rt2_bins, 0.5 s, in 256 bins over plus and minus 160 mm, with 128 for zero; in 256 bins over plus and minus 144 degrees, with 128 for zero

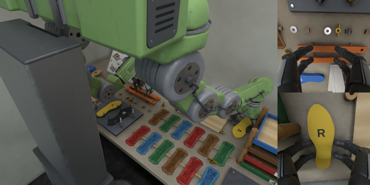R 625 -340 3, 0 0 -100, 12 99 0, 50, tips 18 -34 136, 18 32 134, -18 32 134, -18 -31 134. L 472 201 60, 0 0 -100, 1 100 0, 55, tips 19 35 146, 18 -35 146, -18 -36 146, -18 36 146. Base. Camera -219 -382 709, 60 54 -59, 66 -75 -1

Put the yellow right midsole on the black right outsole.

0 128 128 127 128 128 128 170 128 133 125 128 123 125 128 124 125 128 132 124 128 128 128 128 128 128 144 128 128 128 128 128 128 128 128 128 128 128 128 128 128 128
